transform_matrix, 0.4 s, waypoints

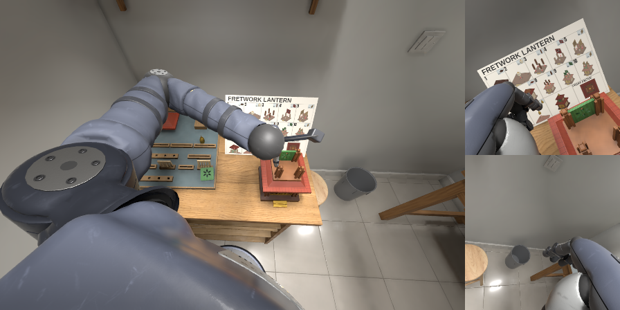R 530 -290 531, 0 0 -100, 100 0 0, 96, tips 15 -12 123, 21 106 124, 4 106 125, -13 107 122, -28 104 102. L 456 117 309, 17 -20 -96, -83 -55 -4, 56, tips 15 2 124, 15 -93 127, 6 -44 75, -10 -40 66, -22 -39 59. Base. Head 35 56. Camera 109 40 767, 46 32 -83, 58 -82 0
right matrix: 0.000 1.000 0.000 0.530 1.000 0.000 0.001 -0.290 0.001 0.000 -1.000 0.531; gripper: 0.096; thumb: 0.015 -0.012 0.123; index: 0.021 0.106 0.124; middle: 0.004 0.106 0.125; ring: -0.013 0.107 0.122; little: -0.028 0.104 0.102
left matrix: 0.526 -0.833 0.174 0.456 -0.809 -0.553 -0.199 0.117 0.261 -0.036 -0.965 0.309; gripper: 0.056; thumb: 0.015 0.002 0.124; index: 0.015 -0.093 0.127; middle: 0.006 -0.044 0.075; ring: -0.010 -0.040 0.066; little: -0.022 -0.039 0.059
base: 0.000 0.000 0.000
head: 0.613 0.978

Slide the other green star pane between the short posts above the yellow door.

right matrix: 0.000 1.000 0.000 0.530 1.000 0.000 0.000 -0.290 0.000 0.000 -1.000 0.531
left matrix: 0.175 -0.969 0.173 0.431 -0.985 -0.173 0.025 0.195 0.005 -0.175 -0.985 0.243; gripper: 0.052; thumb: 0.015 -0.002 0.125; index: 0.015 -0.097 0.125; middle: 0.006 -0.044 0.074; ring: -0.010 -0.041 0.066; little: -0.021 -0.039 0.059
head: 0.610 0.977
